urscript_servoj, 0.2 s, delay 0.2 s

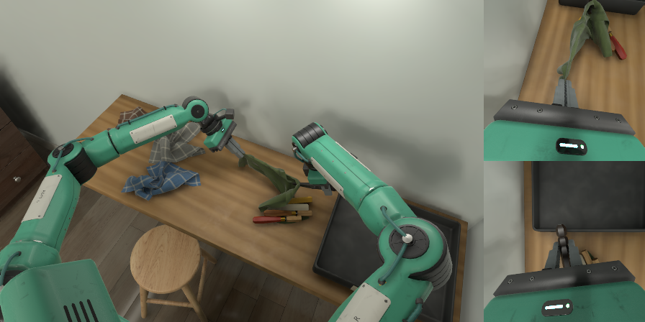R joints 110 18 -121 75 -84 88 -49, 709 -191 99, 8 -41 -91, -98 -19 0, 18. L joints 75 34 -72 75 108 -67 -58, 726 108 74, 8 -68 -73, -100 -2 -9, 2. Torso joints 575. Base. Camera 133 -191 927, 53 26 -80, 44 -90 0
servoj([1.9184, 0.3161, -2.1194, 1.3154, -1.4608, 1.5290, -0.8606]) # right
rq_move(214) # right
servoj([1.3139, 0.5963, -1.2494, 1.3024, 1.8801, -1.1633, -1.0176]) # left
rq_move(250) # left
set_torso([0.575])
set_base([0.000, 0.000, 0.0000])

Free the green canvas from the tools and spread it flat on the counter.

servoj([1.9194, 0.3190, -2.1275, 1.3168, -1.4693, 1.5340, -0.8669]) # right
rq_move(255) # right
servoj([1.3141, 0.6119, -1.2440, 1.2939, 1.8807, -1.1769, -1.0304]) # left
rq_move(255) # left
set_base([0.000, 0.000, -0.0001])
